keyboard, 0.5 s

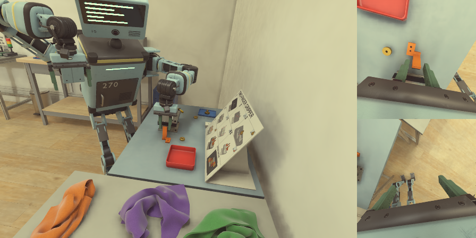R -408 238 727, 0 100 0, -80 0 -60, 110. L -38 462 829, 0 100 -1, -99 0 13, 36. Base. Camera 531, 3 45 89, 100 -7 0

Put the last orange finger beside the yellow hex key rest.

L> d11 r69 w72
